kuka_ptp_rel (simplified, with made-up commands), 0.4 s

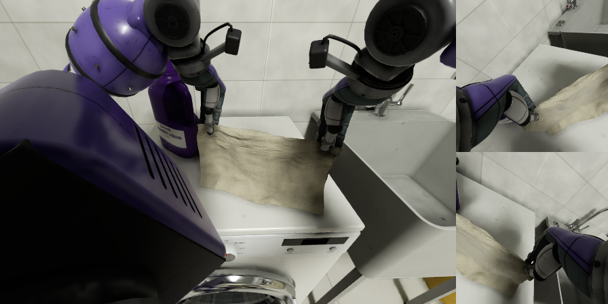R joints 143 -8 -87 78 -95 70 -134, 471 239 1013, -4 -4 -100, 72 70 -6, 0, tips 15 32 124, 21 46 124, 4 45 125, -13 47 121. L joints -33 77 106 137 87 -113 70, 308 406 1012, -12 -12 -99, -71 -69 16, 0, tips 14 -35 125, 17 -49 125, 4 -46 125, -12 -47 122. Torso joints 314. Camera 160 76 1209, 40 70 -60, 87 -50 0

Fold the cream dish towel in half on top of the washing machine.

R: PTP_REL {A1 3.42, A2 4.93, A3 1.66, A4 8.08, A5 3.71, A6 3.97, A7 3.79}
L: PTP_REL {A1 -24.99, A2 0.94, A3 28.48, A4 -0.69, A5 13.32, A6 -1.03, A7 4.77}
